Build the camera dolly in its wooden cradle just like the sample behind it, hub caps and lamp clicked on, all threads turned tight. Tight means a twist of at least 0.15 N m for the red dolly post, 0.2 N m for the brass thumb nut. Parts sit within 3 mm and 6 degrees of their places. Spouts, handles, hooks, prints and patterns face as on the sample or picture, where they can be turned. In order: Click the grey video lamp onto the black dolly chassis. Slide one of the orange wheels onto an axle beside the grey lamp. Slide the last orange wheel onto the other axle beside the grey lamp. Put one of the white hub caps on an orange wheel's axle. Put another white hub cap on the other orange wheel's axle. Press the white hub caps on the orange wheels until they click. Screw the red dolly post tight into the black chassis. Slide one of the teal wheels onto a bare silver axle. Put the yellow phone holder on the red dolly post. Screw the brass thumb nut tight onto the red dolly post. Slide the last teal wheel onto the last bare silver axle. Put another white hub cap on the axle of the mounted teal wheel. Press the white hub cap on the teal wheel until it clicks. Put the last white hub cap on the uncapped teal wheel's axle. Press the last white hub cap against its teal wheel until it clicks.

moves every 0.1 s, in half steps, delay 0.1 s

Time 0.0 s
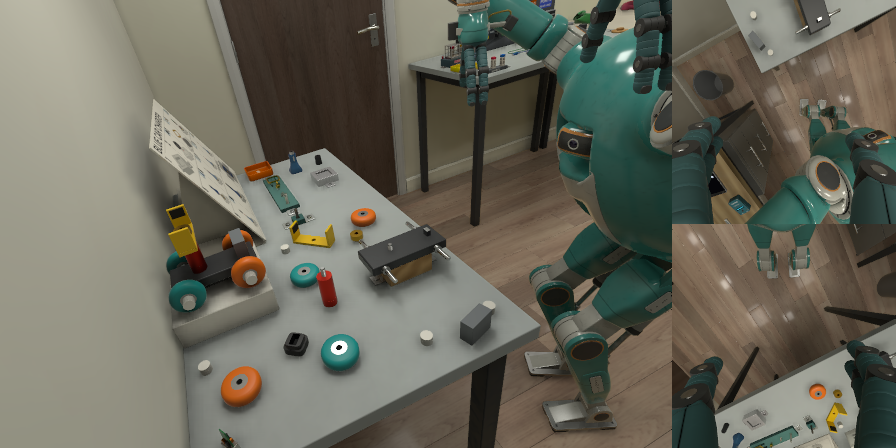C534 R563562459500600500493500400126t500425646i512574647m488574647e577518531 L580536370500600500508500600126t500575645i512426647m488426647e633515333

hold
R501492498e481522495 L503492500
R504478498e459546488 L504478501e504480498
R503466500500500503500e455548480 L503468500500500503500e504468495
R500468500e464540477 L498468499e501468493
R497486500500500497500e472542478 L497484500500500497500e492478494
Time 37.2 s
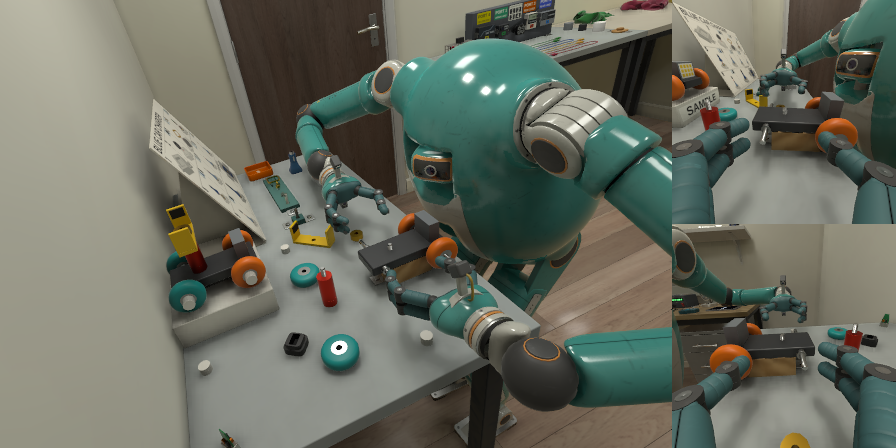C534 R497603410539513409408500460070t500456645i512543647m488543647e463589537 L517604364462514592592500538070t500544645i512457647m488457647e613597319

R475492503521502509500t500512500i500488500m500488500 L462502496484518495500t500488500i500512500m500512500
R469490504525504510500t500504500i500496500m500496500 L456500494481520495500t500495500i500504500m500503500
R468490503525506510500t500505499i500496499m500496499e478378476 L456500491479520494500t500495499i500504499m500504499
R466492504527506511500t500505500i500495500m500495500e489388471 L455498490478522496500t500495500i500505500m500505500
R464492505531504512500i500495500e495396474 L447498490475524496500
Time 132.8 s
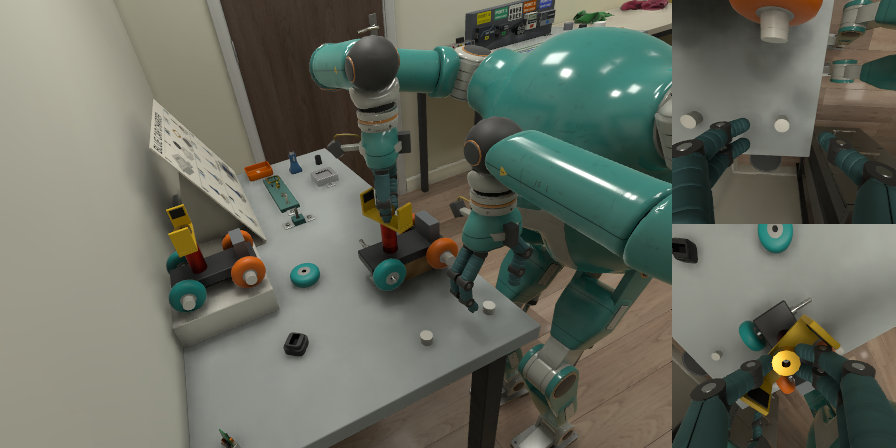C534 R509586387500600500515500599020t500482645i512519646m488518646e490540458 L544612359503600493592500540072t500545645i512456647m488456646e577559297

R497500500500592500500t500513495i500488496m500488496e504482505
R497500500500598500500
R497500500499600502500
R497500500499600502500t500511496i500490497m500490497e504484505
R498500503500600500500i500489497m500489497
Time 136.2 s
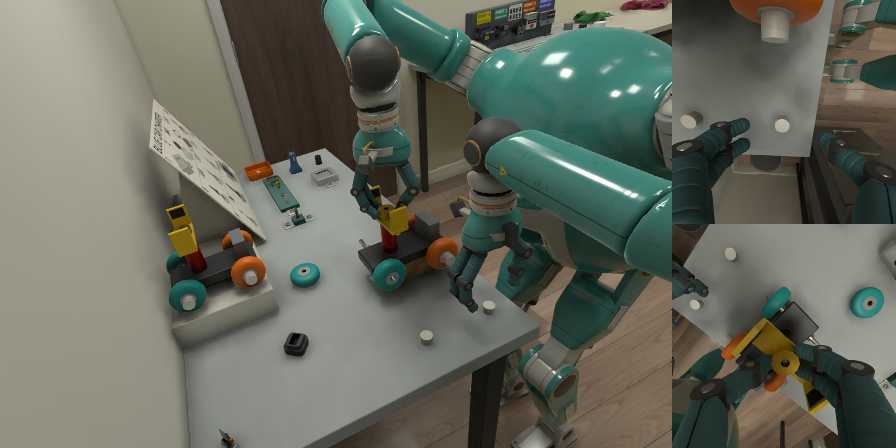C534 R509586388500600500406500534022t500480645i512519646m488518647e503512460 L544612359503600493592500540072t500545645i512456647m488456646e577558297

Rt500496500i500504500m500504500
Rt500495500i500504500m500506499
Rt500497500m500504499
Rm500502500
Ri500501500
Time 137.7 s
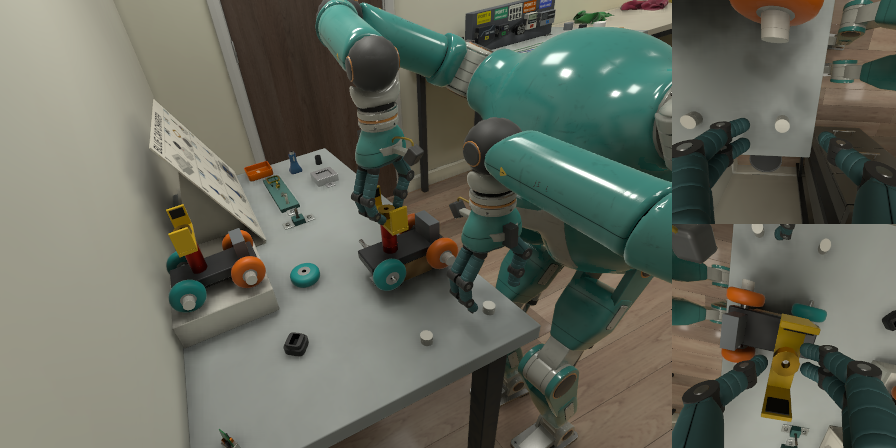C534 R509586388500600500427500432033t500474645i512525647m488525647e498520462 L544612359503600494592500540072t500545645i512456647m488456646e577558297

R500500500500490500500
hold
hold
Rt500504500i500495500m500495500
hold
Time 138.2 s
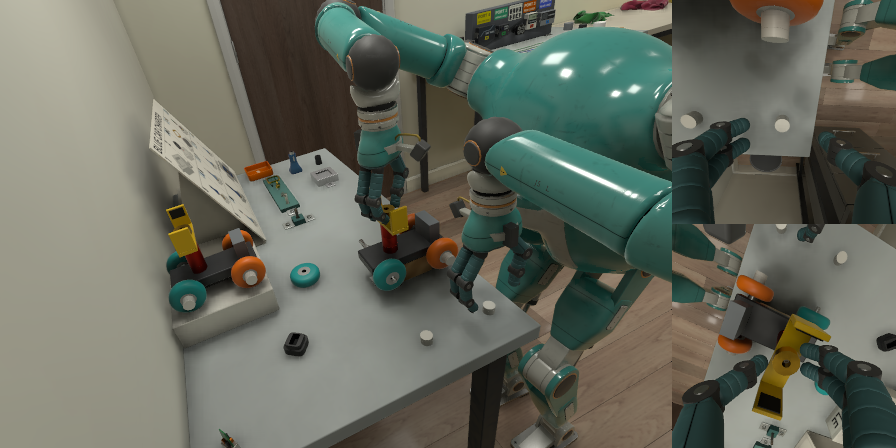C534 R509586388500600500438500422033t500474645i512525647m488525647e497521462 L544612359503600493592500540072t500545645i512456647m488456646e577558297

Rt500504500i500495500m500494500
Rt500504500i500495500m500495500
Rt500503499i500498499m500497499
Rt500511496i500491497m500491497
Rt500518492i500485494m500485494
Rt500519492i500485494m500484494
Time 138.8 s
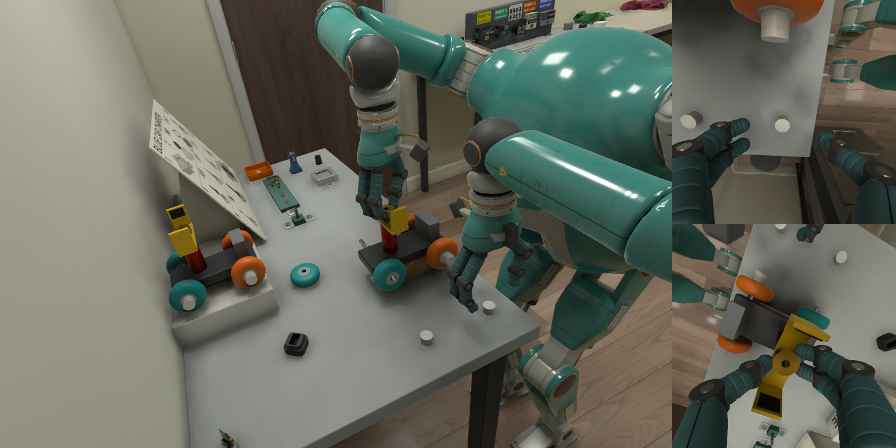C534 R509586388500600500438500422020t500481644i512519646m488518646e497521462 L544612359503600494592500540072t500545645i512456647m488456646e577558297

R500500500500512500500t500519492i500483494m500483494
R501498498500532500500
R503498500500558500500e511482496
R503500500500582500500i500485494m500484494
R501500498500596500500t500518493i500485495m500485494
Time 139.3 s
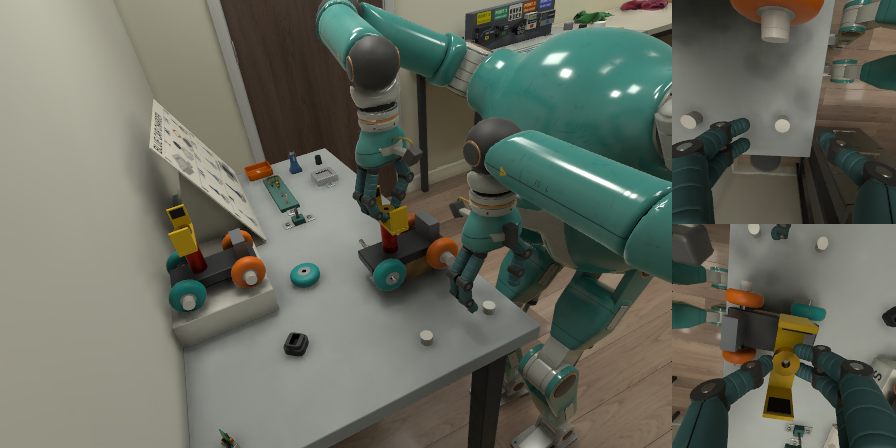C534 R509586388500600500416500446018t500482644i512518646m488518646e498519461 L544612359503600494592500540072t500545645i512456647m488456646e577558297

R501500498500602500500e516474495
R501500498500592500500t500516493i500486495
R501500498500570500500m500486495
R501500498500544500500t500515494i500487495
Rm500487495
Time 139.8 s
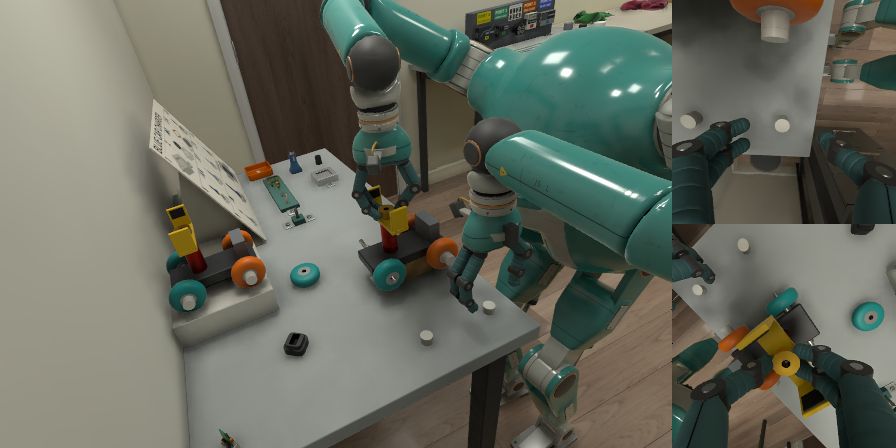C534 R509586388500600500402500522019t500482644i512518646m488518646e502514460 L544612359503600494592500540072t500545645i512456647m488456646e577558297

R500500500500504500500t500514494
hold
Ri500488496
Rt500507498i500494498m500493498
Rt500501500i500500501m500500501
Rt500499500i500502500m500502500
Rt500498500i500503500m500503500
Rt500496499i500503499m500503499
R500500500t500496500i500503500m500503500
Ri500503500m500503500
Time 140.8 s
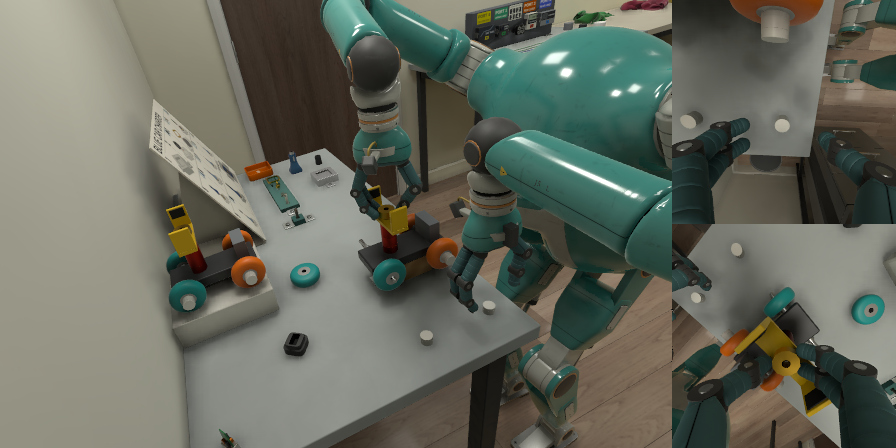C534 R509586388500600500404500526026t500478644i512521646m488521646e502513460 L544612359503600494592500540072t500545645i512456647m488456646e577558297

Rt500498501m500503500
R500500500500488500500t500498501i500502500
R500500500500466500500e499502502
R502500501500438500500
R500500503500412500500t500499500
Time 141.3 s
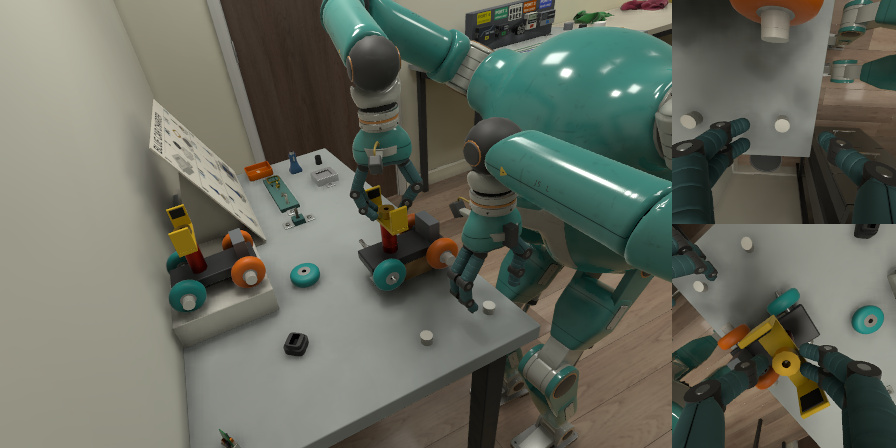C534 R509586388500600500400500508032t500475645i512524646m488525647e502513460 L544612359503600494592500540072t500545645i512456647m488456646e577558297

R499500504500398500500e482526507
R499500502500394500500
R499500502500404500500e489518504
R499500502501426498500
R499498502501452498500
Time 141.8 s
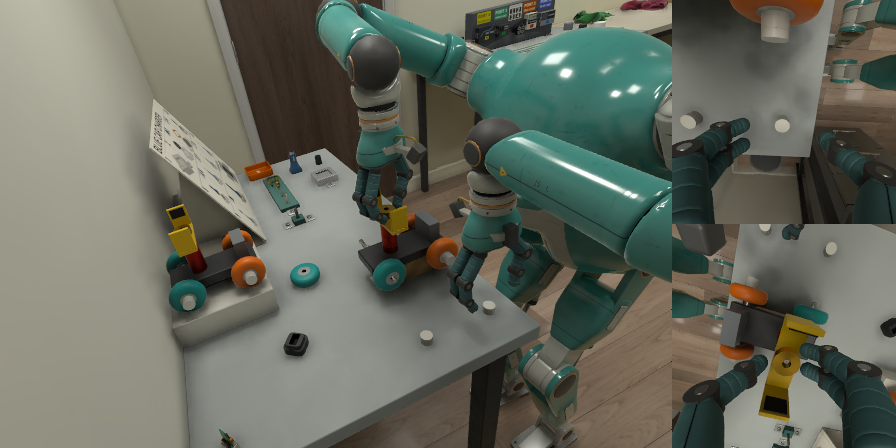C534 R509586388500600500432500427033t500474645i512524646m488525647e498520462 L544612359503600494592500540072t500545645i512456647m488456646e577558297

R500500500500480500500
hold
hold
hold
Rt500505500i500496500m500495500
hold
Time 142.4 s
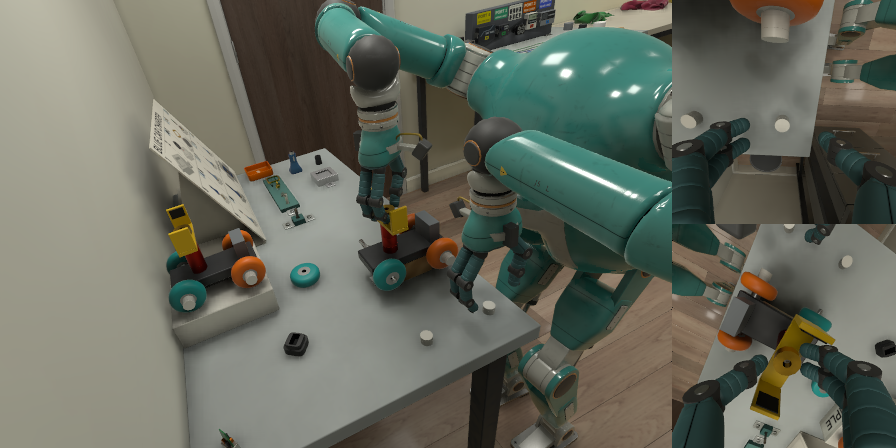C534 R509586388500600500443500418033t500474645i512524646m488525647e497521462 L544612359503600493592500540072t500545645i512456647m488456646e577558297

Rt500505500i500496500m500495500
Rt500505500i500496500m500495500
Rt500503499i500498499m500498499
Rt500512496i500491497m500491497
Rt500521490i500483494m500483493
Rt500526486i500479491m500478491
R500498500500518500500t500522489i500481493m500481493
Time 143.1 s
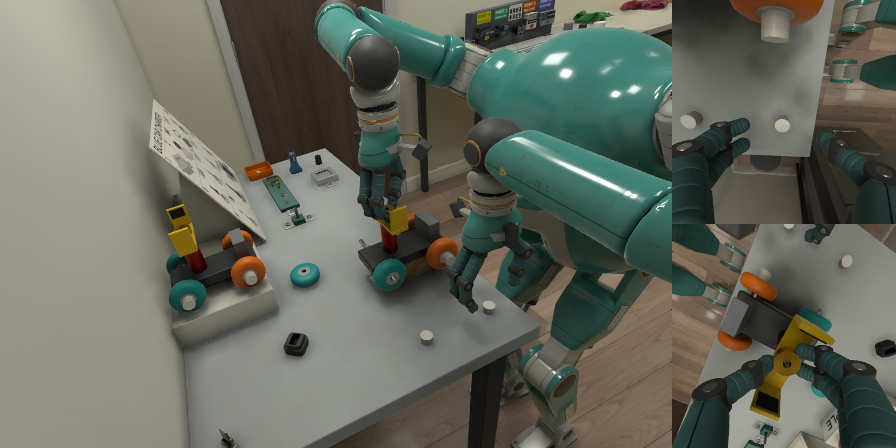C534 R509586388500600500443500418019t500483644i512519646m488519646e497521462 L544612359503600494592500540072t500545645i512456647m488456646e577558297

R500498500500550500500t500520491i500482494m500482494
R500498500500574500500
R501498498500582500500e514476498
R500500500500576500500t500523489i500481493m500480492
R500500500500566500500t500525488i500480492m500478491
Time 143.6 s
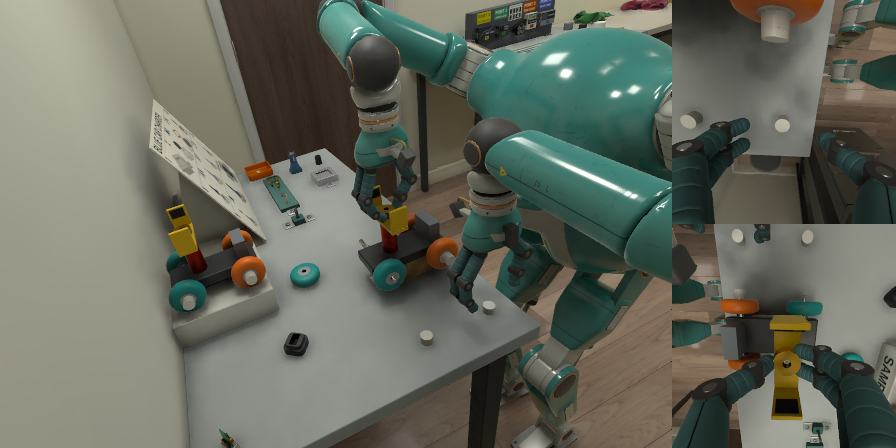C534 R509586388500600500408500460018t500483644i512518646m488519646e499518461 L544612359503600494592500540072t500545645i512456647m488456646e577558297

R499500502500556500500t500527486i500479491m500476490
R499500502500546500500t500526487
R500500503500538500500i500480492m500477490
R500500503500536500500t500525487i500481492e508486499
R500500503500534500500
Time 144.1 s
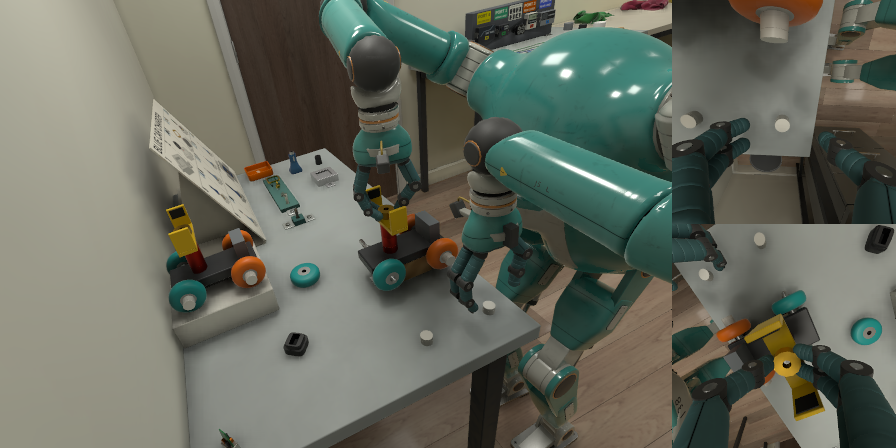C534 R509586388500600500400500504018t500483644i512517646m488519646e500515461 L544612359503600494592500540072t500545645i512456647m488456646e577558297

R500500500500530500500
R500500500500524500500t500525488m500479492
R500500503500516500500
R500500503501510498500m500478491
hold
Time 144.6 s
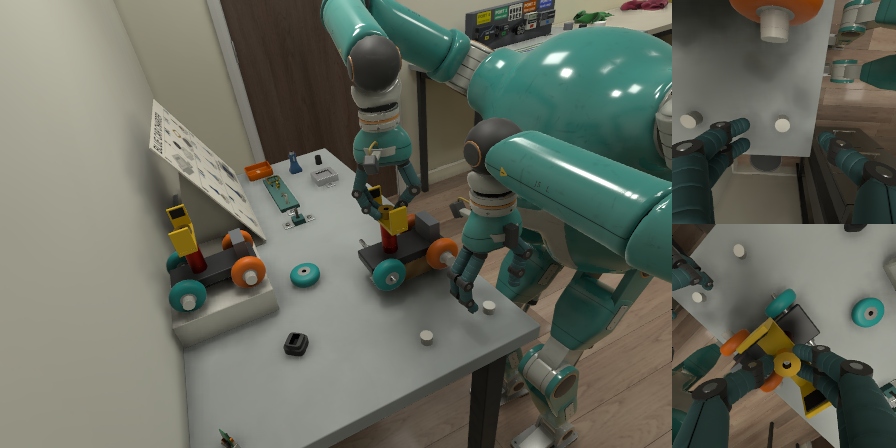C534 R509586387500600499403500525018t500483644i512517646m488519646e502513461 L544612359503600494592500540072t500545645i512456647m488456646e577558297

R502500504t500524488i500483493
hold
Rt500523489
Rt500512495i500491497m500488496
Rt500501500i500499500m500499500
Rt500499500i500501500m500501500
Rt500498500i500503500m500503500
Rt500497500i500503500m500503500
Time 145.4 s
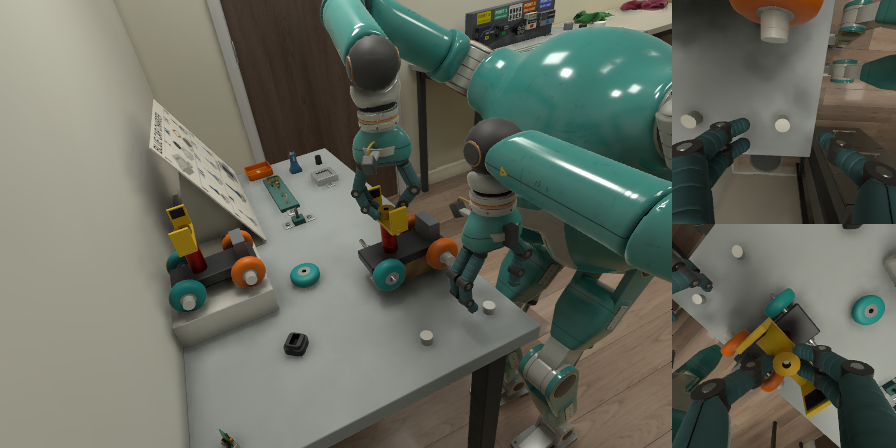C534 R509586387500600500404500527022t500481645i512519646m488521647e502513460 L544612359503600494592500540072t500545645i512456647m488456646e577558297

Rt500495500i500504500m500504500
Rt500495500i500504500
R500500500i500504500
Ri500502500
hold
R500500500500490500500t500499501
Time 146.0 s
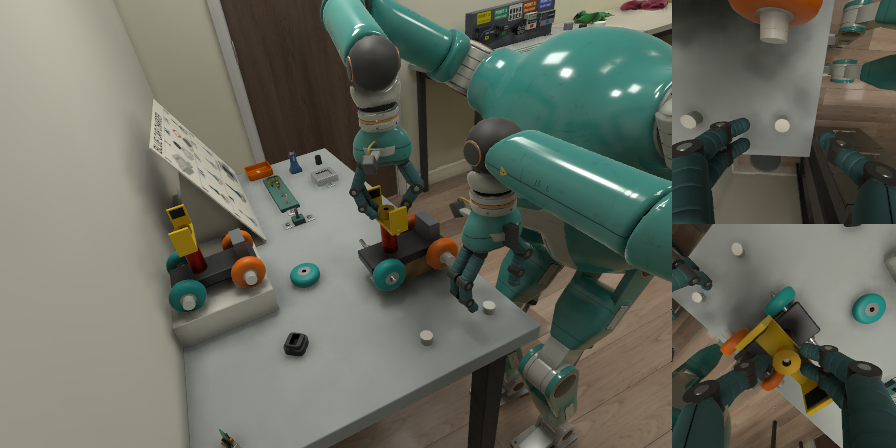C534 R509586388501600500404501527033t500475645i512525646m488525647e502513461 L544612359503600494592500540072t500545645i512456647m488456646e577558297

R500500500500470500500
R499500502500448500500
R499500502500426500500e490514503
R499500502500414500500
R499500502500410500500
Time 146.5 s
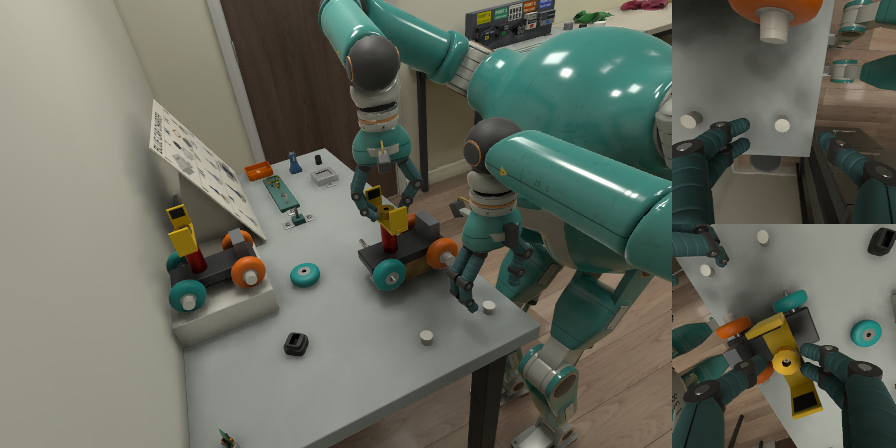C534 R509586388500600500401500489034t500474646i512525646m488525647e500516461 L544612359503600493592500540072t500545645i512456647m488456646e577558297

R499500502500418500500e490516503
R499500502500438500500
R500498500500460500500
R500500500
hold
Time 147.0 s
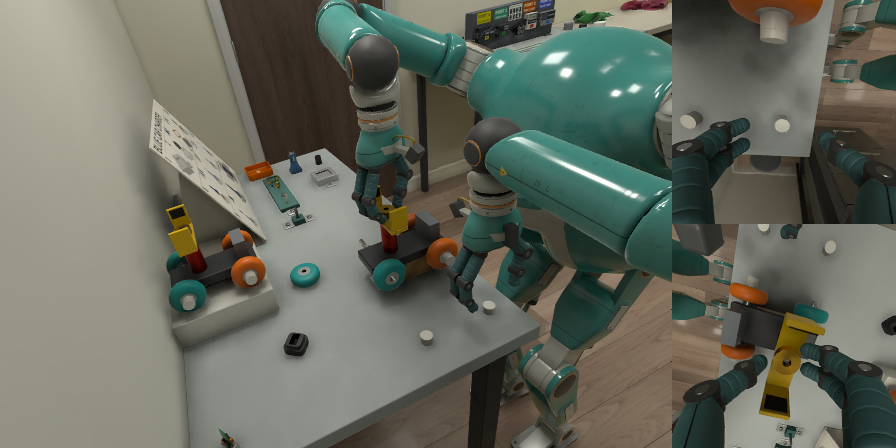C534 R509586388500600500428500431034t500474646i512525646m488525647e497520462 L544612359503600494592500540072t500545645i512456647m488456646e577558297

hold
R500500500t500506500i500495500m500495500
hold
Rt500506500m500495500
Rt500505500i500495500m500494500
Rt500504498i500498499m500497499
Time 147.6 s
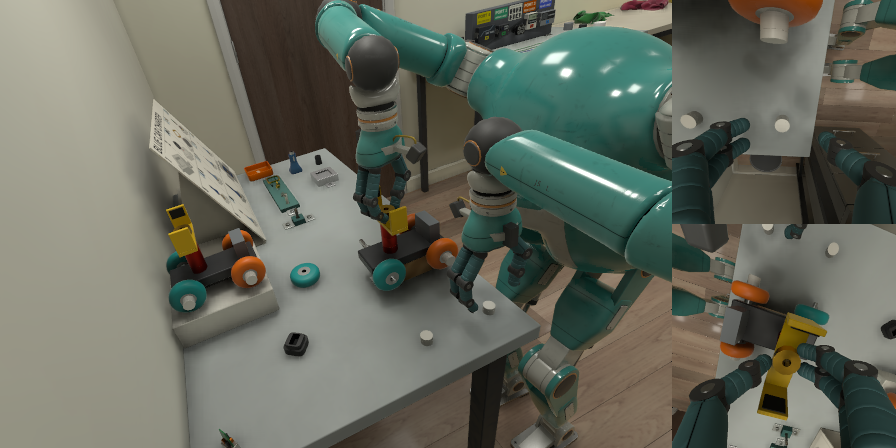C534 R509586388500600500429500430025t500479646i512521647m488521647e497520462 L544612359503600494592500540072t500545645i512456647m488456646e577558297

Rt500513495i500490497m500490497
Rt500522489i500483493m500484493
Rt500524488i500481492m500482492
R500498500500510500500t500524488i500480492m500481492
R500498500500528500500t500526487i500478492m500479492
R500498500500538500500t500527486i500478491m500479491
R500498500500536500500
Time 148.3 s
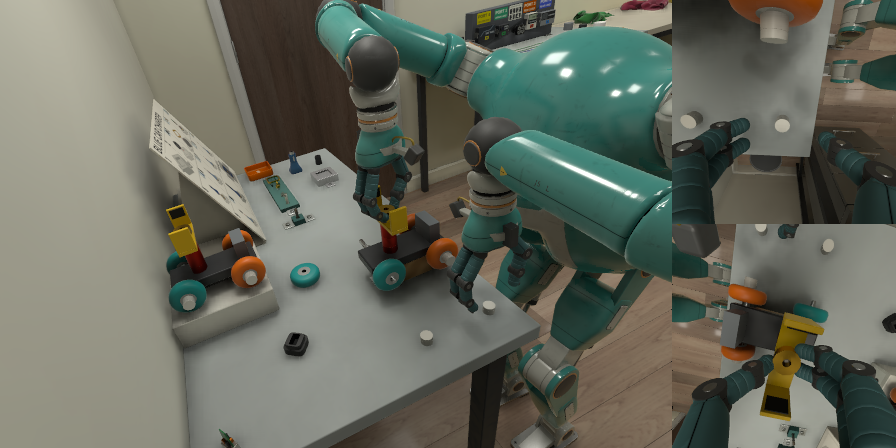C534 R509586388500600500422500437018t500483645i512519646m488518646e498520462 L544612359503600494592500540072t500545645i512456647m488456646e577558297

R500498500500530500500t500526487i500480492
R500498500500522500500
R499498502500514500500
hold
Rt500525488i500481493
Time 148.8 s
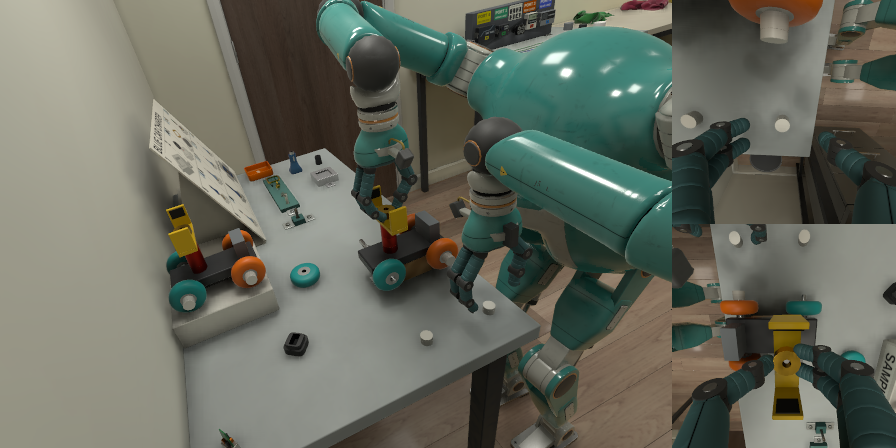C534 R509586388500600500410500457018t500483645i512518646m488518646e498518461 L544612359503600494592500540072t500545645i512456647m488456646e577558297

hold
hold
R500500500500522500500m500480492e507488501
R500500500500540500500
R500498500502542501500
R499500502502536501500t500524489i500482493
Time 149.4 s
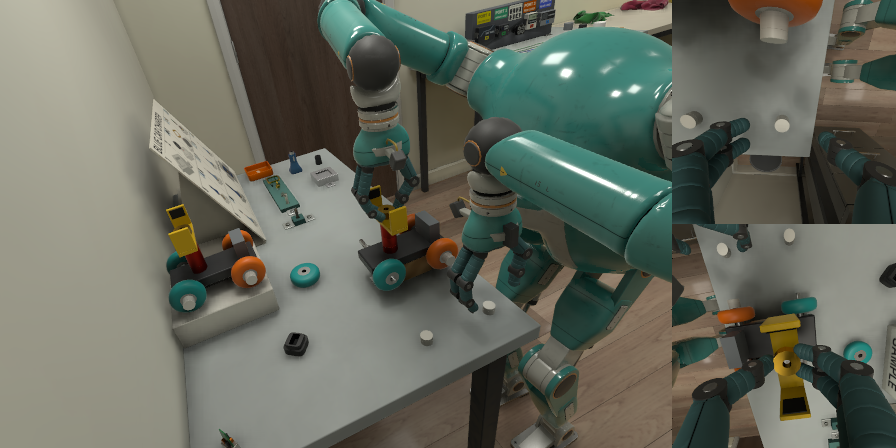C534 R509586388500600499403500475018t500483645i512517646m488519646e499517461 L544612359503600494592500540072t500545645i512456647m488456646e577558297

R500500503500526500500t500523489i500485493
R500500503500518500500t500522490i500487495
Rt500521490m500479492
Ri500488495
hold
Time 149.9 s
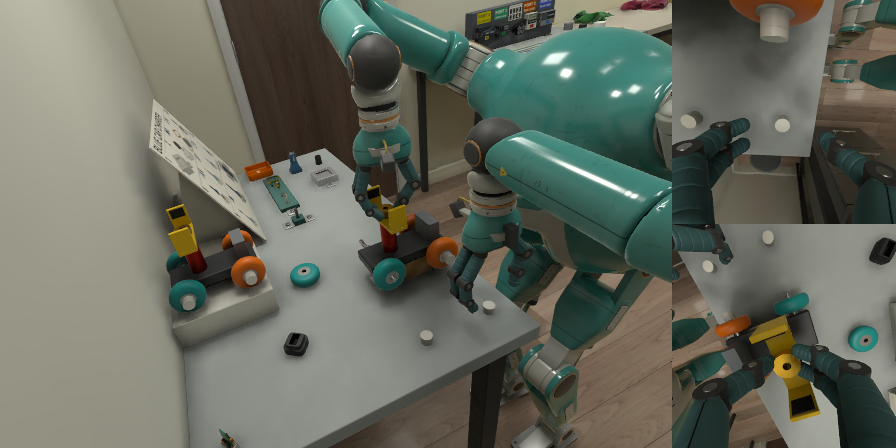C534 R509586387500600500400500491018t500483645i512516646m488520647e500515461 L544612359503600494592500540072t500545645i512456647m488456646e577558297

Rt500521491
Rt500516493i500491496m500484494
Rt500506498i500497499m500494498
Rt500499500i500501500m500501500
Rt500498500i500502500m500502500
Rt500497500i500502500m500503500
Rt500497500i500503500m500504500
Rt500494500i500506500m500504500
Ri500506500
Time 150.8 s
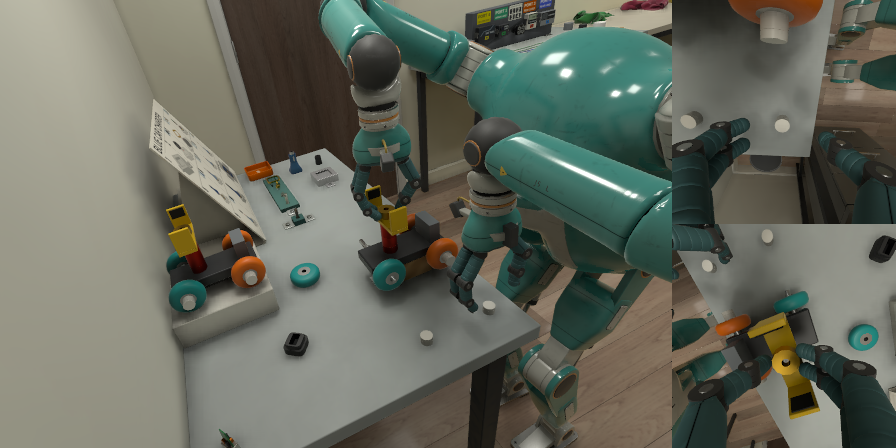C534 R509586388500600500400500492027t500478645i512521646m488524647e500515461 L544612359503600494592500540072t500545645i512456647m488456646e577558297

Rm500501500
Ri500502500
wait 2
Rt500508500i500492500m500494499
Rt500509500i500490500m500494499
Rt500504500i500495500m500495500
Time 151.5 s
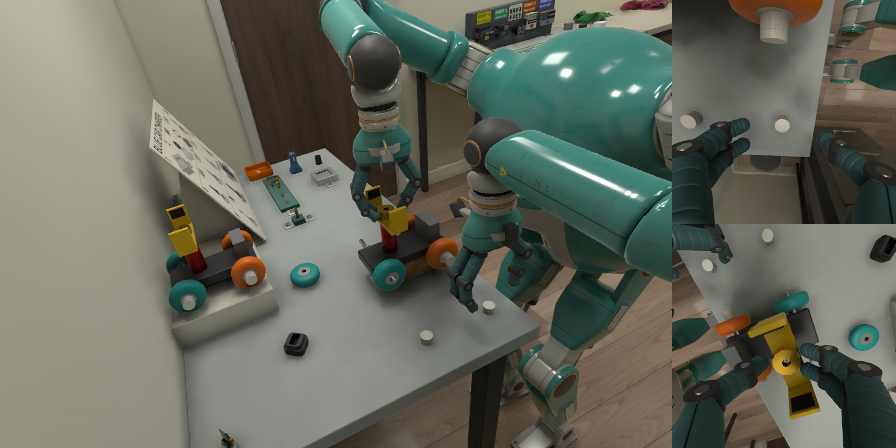C534 R509586388500600500400500492028t500477645i512523646m488523646e500515461 L544612359503600494592500540072t500545645i512456647m488456646e577558297

Rt500504500i500501500m500496500
Rt500499500m500496500
Rt500505499i500495499m500497499
Rt500517493i500485495m500487495
Rt500528486i500476491m500479491
R500500500500508500500t500528485i500477491m500478491
R500498500500520500500t500522489i500481493m500483493
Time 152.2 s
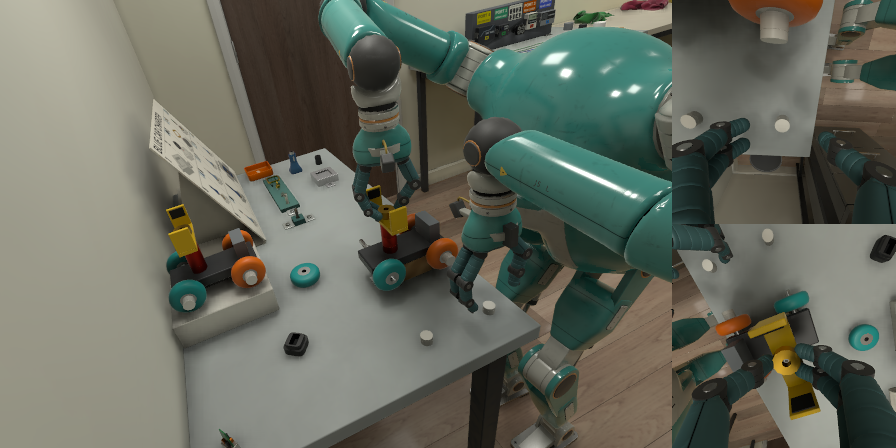C534 R509586388500600500400500492019t500483645i512519646m488518646e500515461 L544612359503600494592500540072t500545645i512456647m488456646e577558297

R500498500500524500500t500520491i500483494m500484494
R500498500500520500500t500522489i500481493m500482493
R500498500500512500500t500525488i500479492m500480492
Rt500526487
Rt500525487
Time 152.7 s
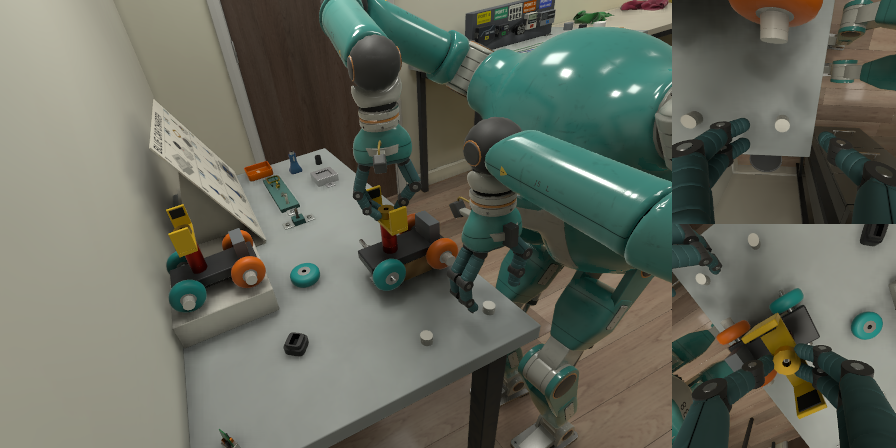C534 R509586388500600500400500507018t500483644i512518646m488518646e501515461 L544612359503600494592500540072t500545645i512456647m488456646e577558297

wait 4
Rt500524488
hold
hold
Rt500513495i500489497m500490497 Lt500491500i500508500m500509500
Rt500501500i500499500m500499500 Lt500488500i500512500m500512500
Rt500499500i500501500m500501500 Lt500488500i500512500m500512500
Rt500498500i500503500m500502500 Lt500488500i500512500m500512500
Rt500497499i500504499m500503499 Lt500495500i500503500m500503500
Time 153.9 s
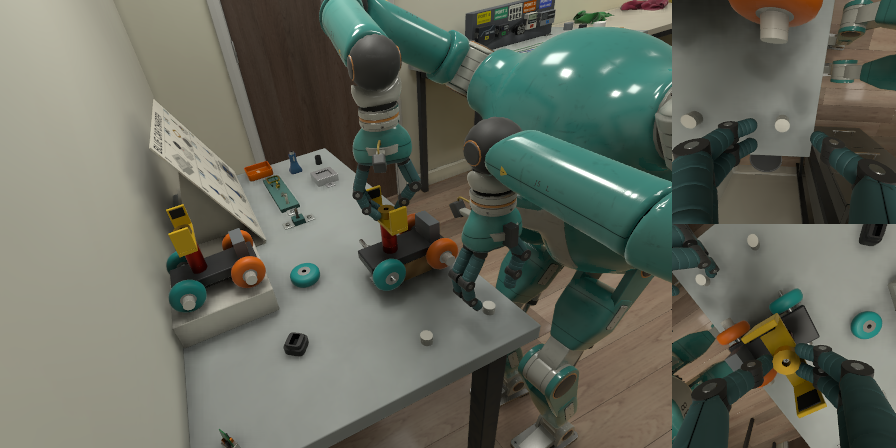C534 R509586388500600500400500508021t500481645i512520647m488519646e501515461 L544612359503600494592500540053t500535645i512466647m488466646e577558297

Rt500492500i500508500m500508500 Lt500491498i500507499m500507499
Rt500482500i500516500m500517500 Lt500497500i500503500m500503500
Rt500477500i500521500m500522500 Lt500496500i500505500m500504500
Rt500482500m500517500 Lt500499500i500501500m500501500
Lt500486496i500511497m500511498
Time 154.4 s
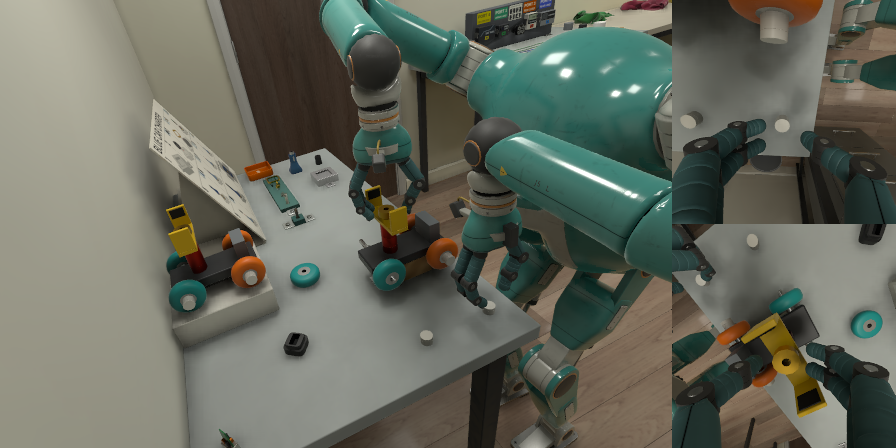C534 R509586388500600500400500508052t500465645i512535647m488534646e501515461 L544612359503600494592500540036t500526645i512474647m488474646e577558297

Lt500499500i500502500m500502500
Ri500501500 Lt500494499i500506499m500505499
R500496500 Lt500506502i500497501m500497501
R500492500
R500484500e508488503 Li500497501
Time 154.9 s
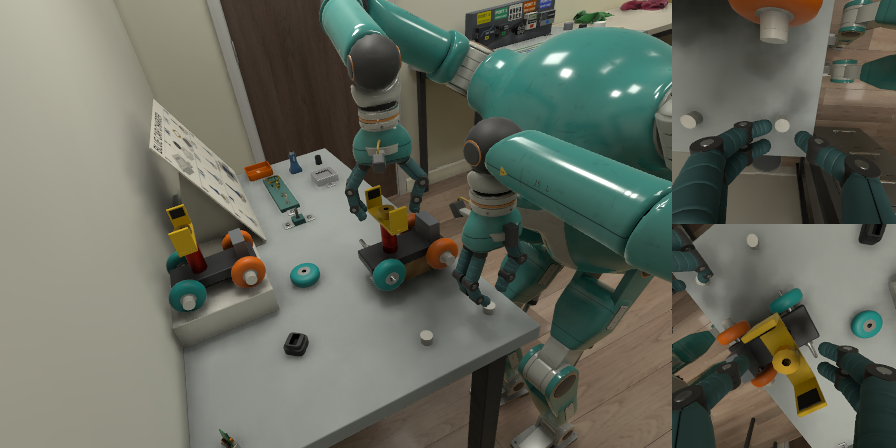C534 R509586388500600500400500508072t500455645i512544646m488544646e501514461 L544612359503600494592500540024t500520644i512480646m488479646e577558297

R500476500
R496470499500502500500
R487466497
R471474495503504500500
R453486492504508498500
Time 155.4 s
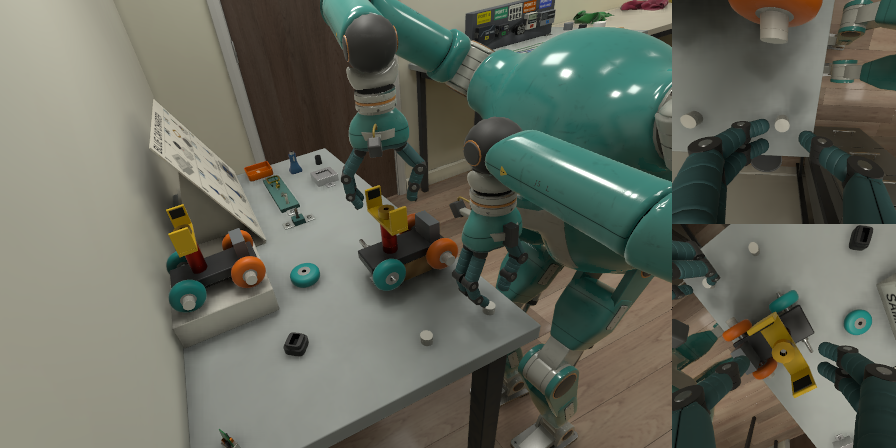C534 R508579388500600500400500509072t500455645i512544646m488544646e503512462 L544612359503600493592500540031t500524645i512477646m488477646e577558297

R435502490506510499500
R417516489506510499500e491524475
R412530493506512499500e488530473
R412540496506512499500e486538472
R417548499507512501500
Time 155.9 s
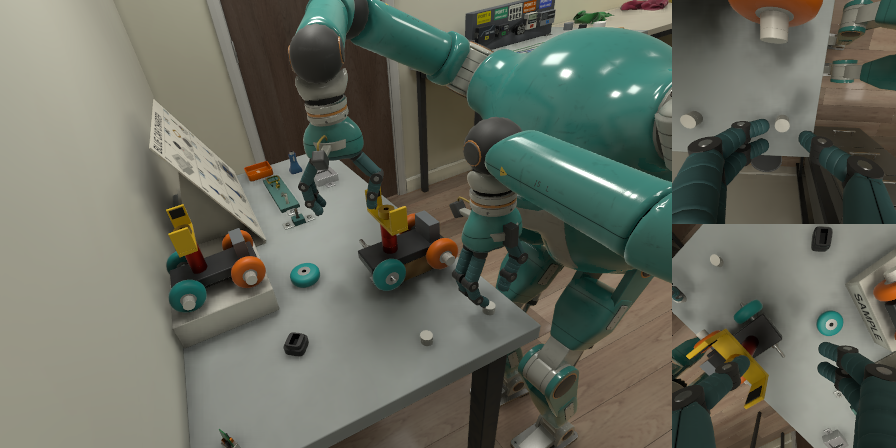C534 R489580385502600505402501518072t500455645i512544646m488544646e500517456 L544612359503600493592500540031t500524645i512477647m488477646e577558297

R422558503507512501500
R431562507504512501500
R442572513506514499500
R457570517506512499500
R473566519504510501500e488534496
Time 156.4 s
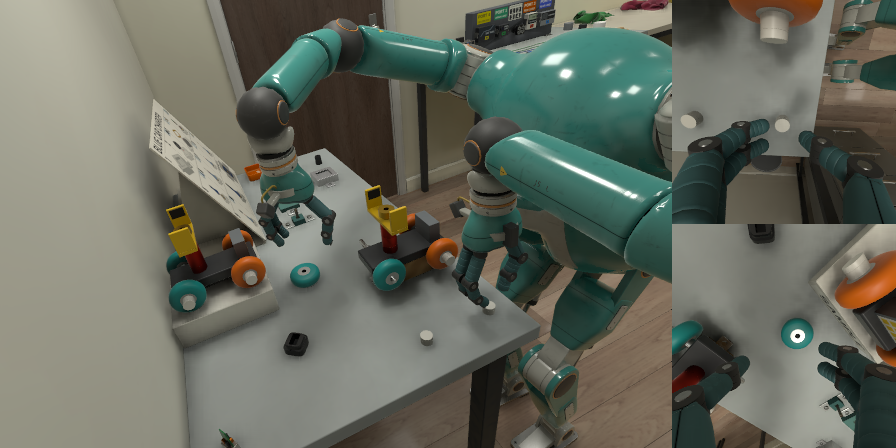C534 R469597387504599510405501530072t500455645i512544646m488544646e496531449 L544612359503600493592500540031t500524645i512477647m488477646e577558297

R485554516503508500500e493522502
R496536512502506501500e494514505
R501522508e495506506
Re498500503
hold
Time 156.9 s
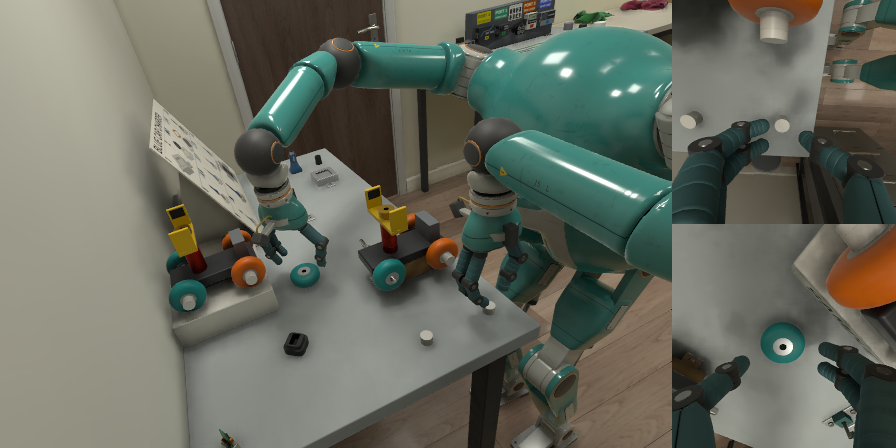C534 R465610390505599513407500537072t500455645i512544646m488544646e494537449 L544612359503600494592500540031t500524645i512477647m488477646e577558297

hold
hold
R501504498 L500504500
R501508498501500498500 L501510498
R501514496 L501518498
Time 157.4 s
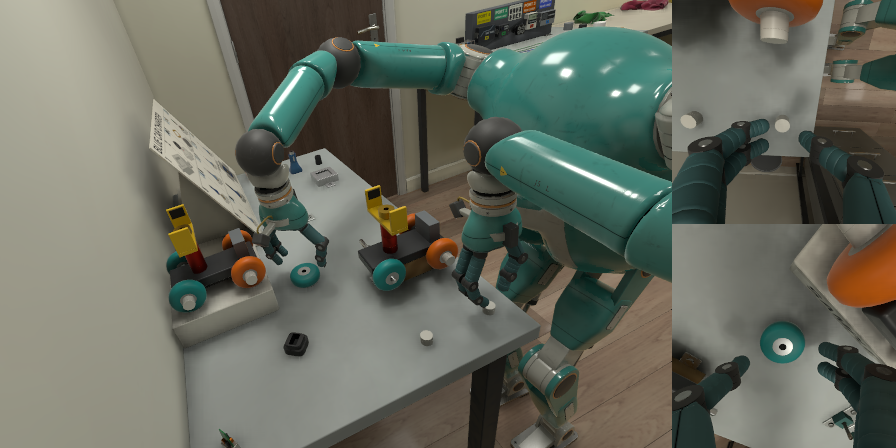C534 R465610390504599513407500537072t500455645i512544646m488544646e494537449 L544612359503600493592500540031t500524645i512477647m488477646e577558297

R502518494 L501524498
R502522497 L500524500
R501524498 L500522500
R501524498 L500518500
R500520500 L500510500
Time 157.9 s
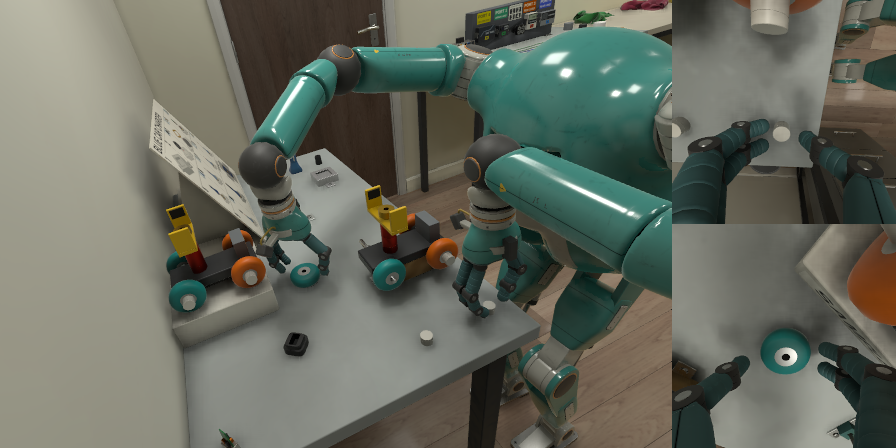C534 R466615390505599513407500537072t500455645i512544646m488544646e494541448 L544618359503600493592500540031t500524645i512477647m488477646e577562297

R500512500 L500504500
R500508500
hold
hold
hold
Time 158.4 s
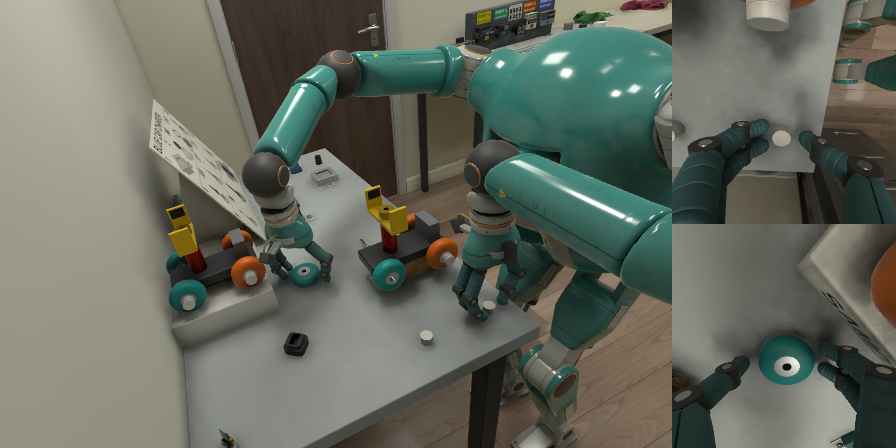C534 R466618389505599513407500537072t500455645i512544646m488544646e493543447 L544620359503600494592500540031t500524645i512477646m488477646e577562297

Rt500509500i500491500m500491500 Lt500492500i500508500m500508500
Rt500512500i500488500m500488500 Lt500489500i500512500m500511500
Rt500502500i500499500m500498500 Lt500489500i500512500m500512500
Rt500506500i500496500m500495500 Lt500498500i500502500m500502500
Rt500510498i500493499m500492499 Lt500494498i500504498m500504498
Rt500515498i500489499m500489499 Lt500490495i500508496m500507497
